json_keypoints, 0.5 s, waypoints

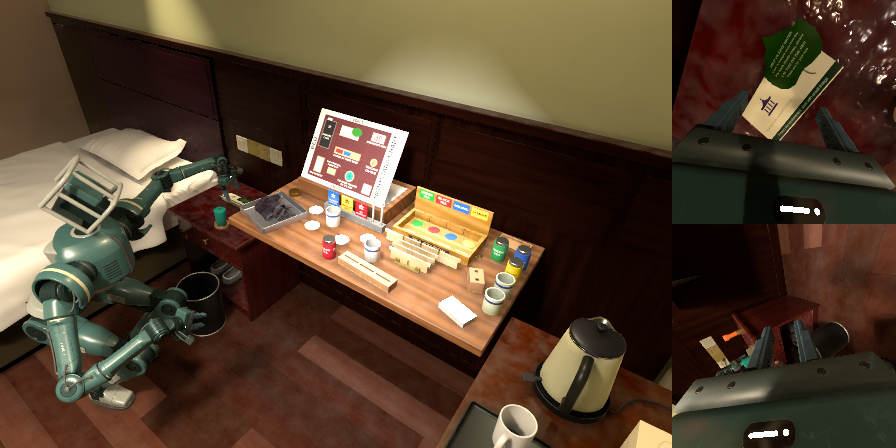R 446 -87 -1, 34 76 -55, -21 -51 -83, 30. L 289 763 48, 14 10 -98, -15 -98 -12, 95. Base. Camera 1101 -1144 1239, -11 81 -57, 99 13 0
{"right": {"points": [405.6, -178.7, 65.0, 451.3, -74.6, 19.3, 440.7, -99.8, -22.0]}, "left": {"points": [272.1, 751.2, 166.6, 280.9, 706.7, 41.4, 297.7, 819.7, 55.4]}, "base": [0.0, 0.0, 0.000]}

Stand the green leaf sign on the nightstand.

{"right": {"points": [405.5, -178.5, 64.9, 451.3, -74.4, 19.2, 440.7, -99.7, -22.1]}, "left": {"points": [252.9, 715.6, 157.4, 311.5, 697.2, 39.3, 262.2, 800.0, 54.9]}, "base": [-0.2, -0.2, 0.000]}
